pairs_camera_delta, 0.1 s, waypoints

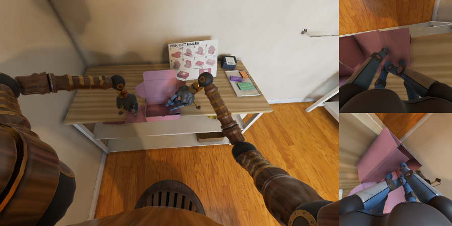R 23 -53 904, -62 46 64, -78 -26 -57, 0, tips 0 28 160, 24 6 188, -1 37 190, -31 3 190. L -275 -9 955, 3 56 83, -75 56 -35, 0, tips 0 -28 160, 33 -4 190, -1 -36 190, -31 -2 189. Base. Head 8 55. Camera 1608, 0 -57 -82

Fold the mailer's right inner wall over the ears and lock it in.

R: position x=-2 y=+3 z=+10 rotation rx=+9.6 ry=+6.9 rz=-3.5 thumb thumb_x=+0 thumb_y=+1 thumb_z=-1 index index_x=+9 index_y=-1 index_z=+1 middle middle_x=+0 middle_y=-3 middle_z=-1 ring ring_x=-5 ring_y=+1 ring_z=+0 | L: position x=+0 y=+12 z=+14 rotation rx=+0.0 ry=+0.0 rz=-0.1 thumb thumb_x=+0 thumb_y=-3 thumb_z=-3 index index_x=-2 index_y=-2 index_z=-1 middle middle_x=+0 middle_y=+3 middle_z=+0 ring ring_x=-1 ring_y=-3 ring_z=+0 | base forward=+0 left=+0 turn_left=+0.0 | head pan=+0.2 tilt=+0.0
